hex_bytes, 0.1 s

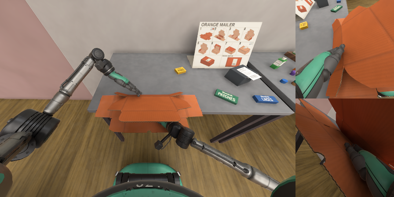R 48 526 260, -18 92 36, -45 -40 80, 30, tips 56 104 74, 27 143 96, 5 154 101, -17 146 97, -40 122 85. L -134 413 333, -6 88 -48, -95 -20 -25, 20, tips 55 -104 74, 36 -129 110, 7 -149 108, -17 -140 103, -40 -123 85. Base. Head 0 43. Camera 1255, 0 79 61, 100 0 0

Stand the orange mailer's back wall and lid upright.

800800800800800800D8F8008008007F47F781080080080080080080080080080079F84477D81C8897CFCBB8008008007ED7EE7F47F27F9800800800800800800800800800800800800
